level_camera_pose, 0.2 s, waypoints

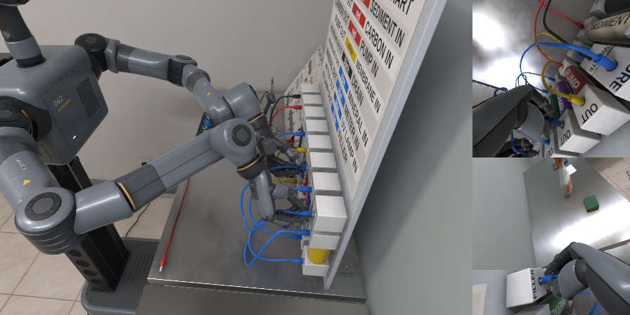R 126 515 394, 88 47 6, -31 65 -69, 1, tips 13 40 122, 25 60 126, 6 55 124, -12 46 119. L 140 517 540, 80 17 -57, 24 -97 5, 2, tips 12 -39 123, 24 -58 126, 6 -56 125, -13 -49 121. Base. Camera 791, -2 67 74, 100 3 0
R531629348588547506469565431001t500500500i500500500m500500500r500500500 L535629385580517443524403505002t500500500i500500500m500500500r500500500 B500500500

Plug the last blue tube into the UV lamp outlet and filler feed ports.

R532629349588548506469566431000t507529486i498478491m500492496 L540629385581516443523403506000t508470486i498522490m500511494
